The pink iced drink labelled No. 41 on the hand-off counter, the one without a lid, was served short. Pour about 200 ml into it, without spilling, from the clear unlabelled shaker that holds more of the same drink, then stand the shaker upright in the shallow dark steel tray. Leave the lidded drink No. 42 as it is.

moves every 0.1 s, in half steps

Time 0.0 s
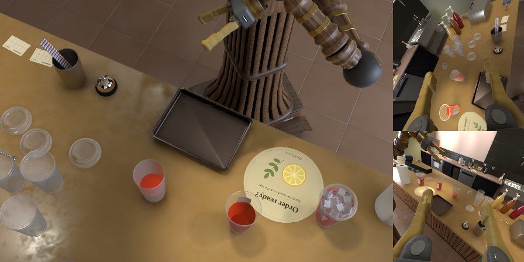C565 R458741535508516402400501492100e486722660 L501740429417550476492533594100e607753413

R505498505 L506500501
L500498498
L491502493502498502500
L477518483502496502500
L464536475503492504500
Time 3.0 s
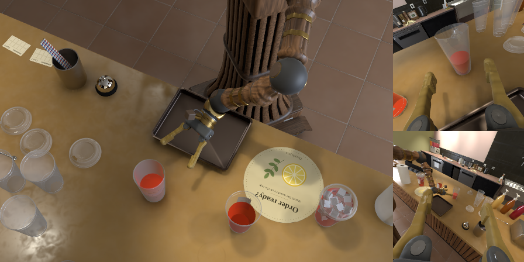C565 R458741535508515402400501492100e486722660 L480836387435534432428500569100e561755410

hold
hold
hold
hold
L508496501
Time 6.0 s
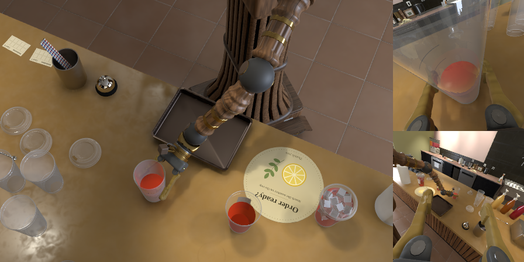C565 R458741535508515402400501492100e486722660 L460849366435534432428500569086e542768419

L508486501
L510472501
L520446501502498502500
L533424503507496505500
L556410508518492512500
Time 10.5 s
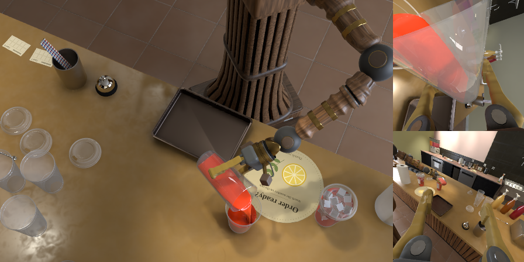C565 R458741535508515402400501492100e486722660 L512815361417544466457410490086e618754418

L506490501507500503500
L507490503507502505500
L505490503507502505500
L507490503507500505500
L507490503507500505500
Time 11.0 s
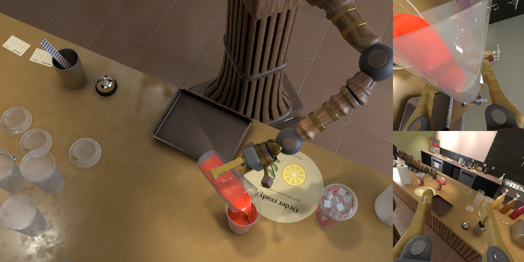C565 R458741534508515402400501492100e486722660 L512814361415543469459410486085e617754418

L507490503507500505500
L506490501507500505500
L506490501507500505500
hold
hold
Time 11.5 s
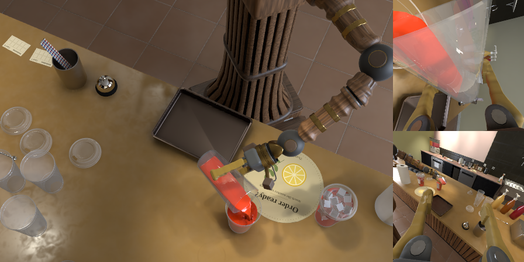C565 R458741534508515402400501492100e486722660 L513814361414542470462409483085e617754418

L505496505498500498500
L503500506489500492500
L501506508480500485500
L501510508472500478500
L503512508468500474500
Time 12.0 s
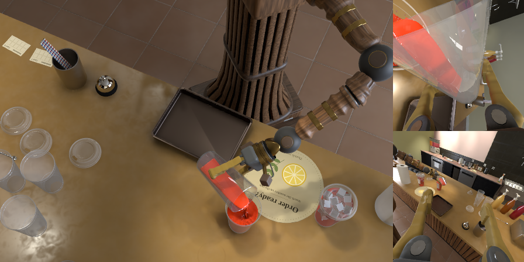C565 R458741535508515402400501492100e486722660 L512815361418545466455411492085e618754418

L503512508465500471500
L503512510465500471500
L500510512465500471500
L495510519466500473500
L486506528464500473500
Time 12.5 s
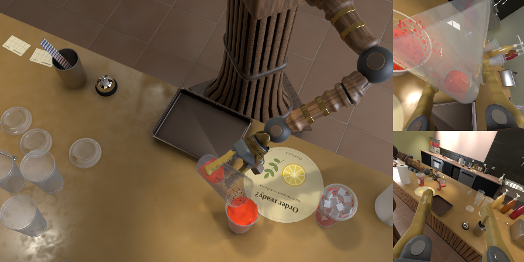C565 R458741535508515402400501492100e486722660 L511819362426550455440421510085e617756418

L479502537464500473500
L474498546466500473500
L473494547468502472500
L474492544470502476500
L481490535475502481500
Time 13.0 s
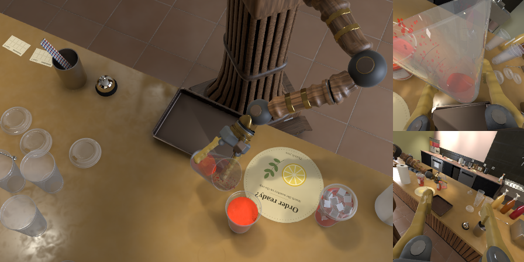C565 R458741535508515402400501492100e486722660 L505820370436551442425440529085e611756415

L490492526484500486500
L498492516491500493500
hold
hold
hold
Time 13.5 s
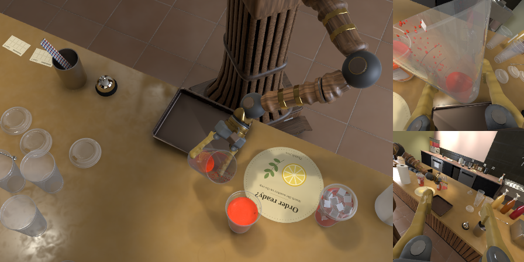C565 R458741535508515402400501492100e486722660 L503820373439550439423445532085e606753413

hold
hold
hold
hold
hold
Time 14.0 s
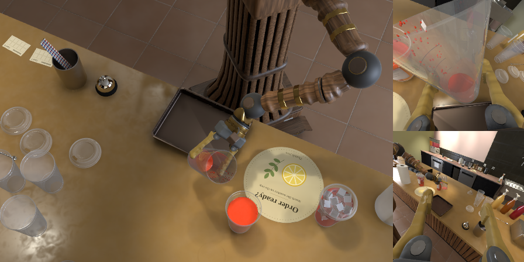C565 R458741535508515402400501492100e486722660 L503820373438550439423445532085e606753413

hold
hold
hold
hold
hold
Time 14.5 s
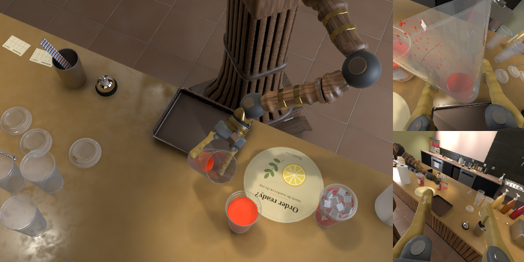C565 R458741535508515402400501492100e486722660 L503820373438550439423445532085e606753413

hold
hold
hold
hold
hold
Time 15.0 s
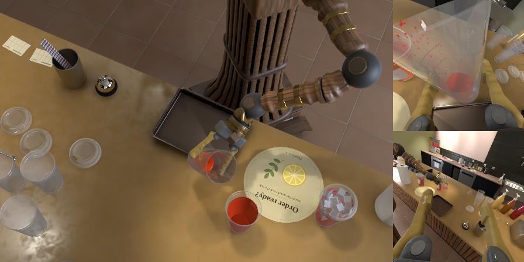C565 R458741535508515402400501492100e486722660 L503820373438550439423445532085e606753413

L505492509498502498500
L503492520495504497500
L498494541489508496500
L495496559485512492500
L491498578478520489500
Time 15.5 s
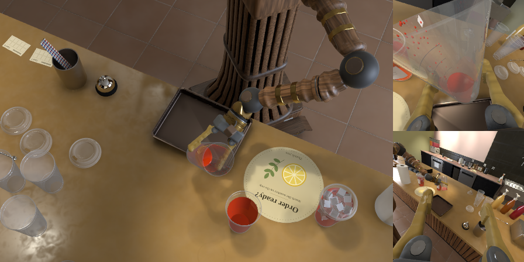C565 R458741535508515402400501492100e486722660 L502820378438549439423448537085e604752412

L489498589472526488500
L489500593468530487500
L491504592465530485500
L493508590465532485500
L497512587465532485500e376468482
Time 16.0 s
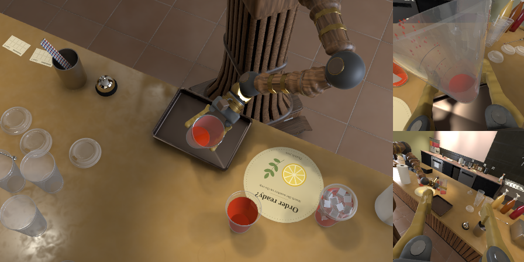C565 R458741535508515402400501492100e486722660 L498821395431542441428465560085e594747409

L499518587465532485500e371480487
L501526587465532485500
L503540587463532485500
L504556582465530485500
L505576574470526486500
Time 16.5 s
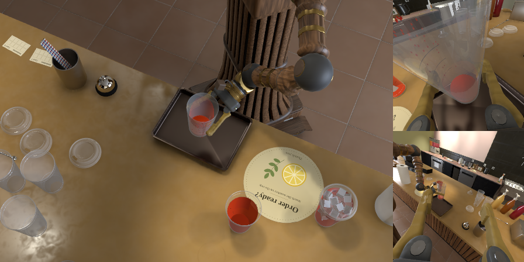C565 R458741535508515402400501492100e486722660 L498828413422536448442491581085e574747407

L505590562476522489500
L505590546
L505582532
L505566519
L505550509
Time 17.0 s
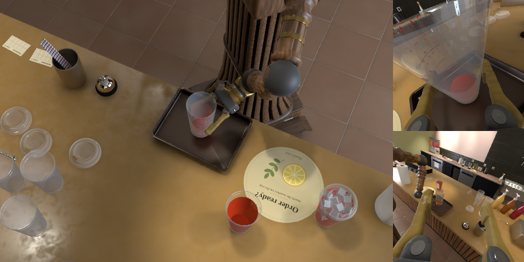C565 R458741535508515402400501492100e486722660 L498844420420534451448500586085e557760411

L505536505
L504524501
hold
hold
L502500502
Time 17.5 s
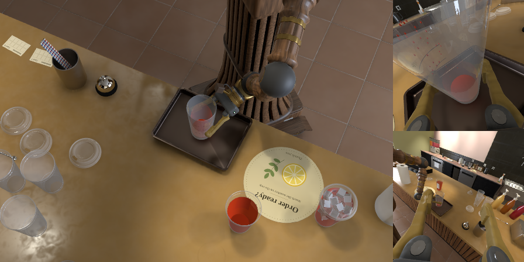C565 R458741535508515402400501492100e486722660 L498848420420534451448500586085e555764413

hold
hold
hold
hold
hold
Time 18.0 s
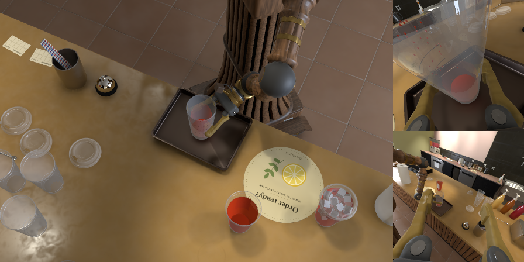C565 R458741535508515402400501492100e486722660 L498849421420535451448500585085e555764413

hold
hold
hold
hold
L504500501500500500515
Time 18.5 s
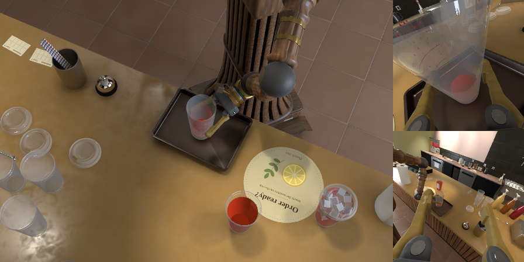C565 R458741535508515402400501492100e486722660 L498849421420535451448500586085e555764413

hold
hold
hold
hold
L509496505
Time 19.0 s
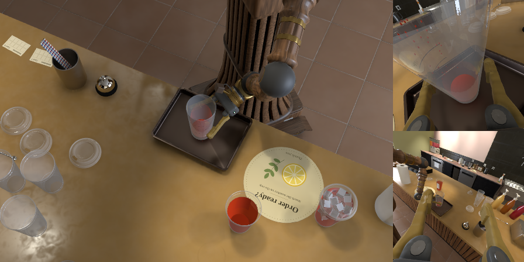C565 R458741535508515402400501492100e486722660 L498849421420535451448500585100e555764413

L522494513
L542484526
L566474539
L584460548
L595448555
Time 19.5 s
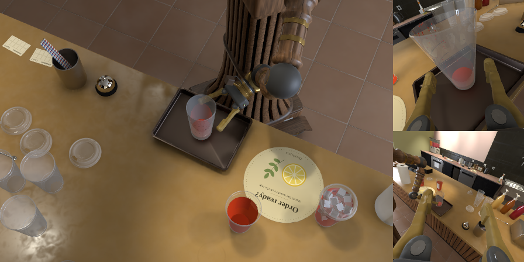C565 R458741535508515402400501492100e486722660 L508844426420535451448500585100e559764412

L595438555e529484490
L591432553
L573436544
L555446532e529480492
L535464521e525486494
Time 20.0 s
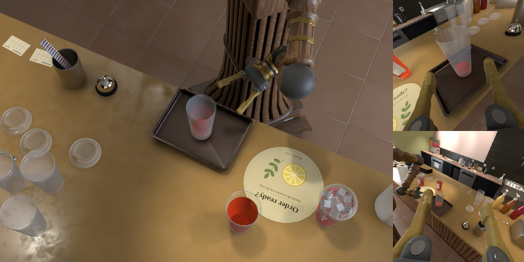C565 R458741535508515402400501492100e486722660 L522833435420535451448500585100e567761410

hold
hold
hold
hold
hold
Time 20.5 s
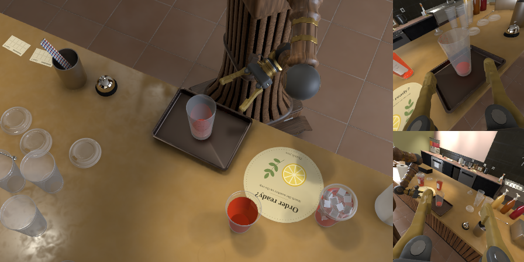C565 R458741535508515402400501492100e486722660 L523831436420535451448500585100e570761409

hold
hold
hold
L503502504
hold
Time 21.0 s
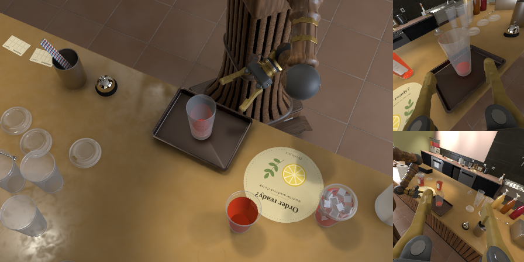C565 R458741535508515402400501492100e486722660 L523831436420535451448500585100e570761409

hold
hold
L504500501
hold
hold
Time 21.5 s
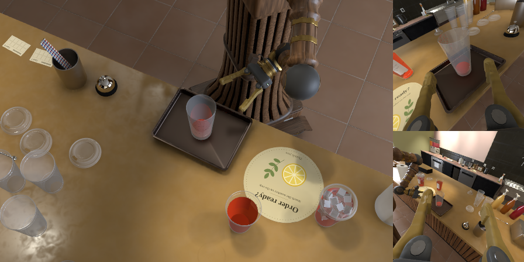C565 R458741535508515402400501492100e486722660 L523831436420535451448500585100e570762409

hold
hold
hold
hold
hold
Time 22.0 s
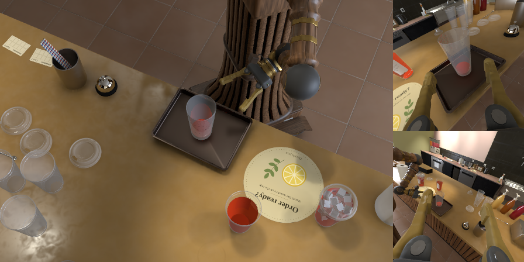C565 R458741535508515402400501492100e486722660 L523831436420535451448500585100e570761409

hold
hold
hold
hold
hold
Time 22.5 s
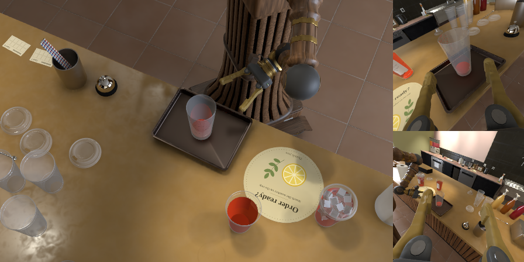C565 R458741535508515402400501492100e486722660 L523831436420535451448500585100e570761409

done
